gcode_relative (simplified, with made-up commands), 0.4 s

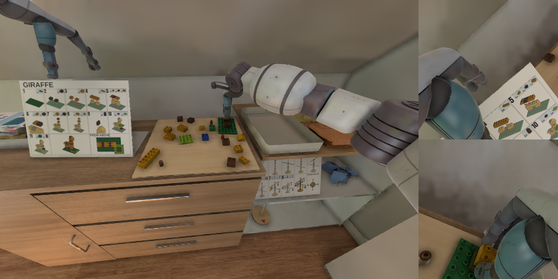R 972 68 908, 2 4 -100, 99 14 3, 25, tips 22 33 153, 29 78 155, 5 79 154. L 668 548 1168, 0 0 -100, -100 0 0, 119, tips 21 14 152, 30 -130 154, 6 -130 154. Base. Camera 261 18 1251, 79 16 -59, 20 -98 0

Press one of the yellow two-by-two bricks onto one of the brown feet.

T1 G91 G1 X-1.0 Y1.6 Z-0.2 A0.0 B0.0 C0.0 S10.4
T1 M100 (thumb) -1.3 -0.3 0.1
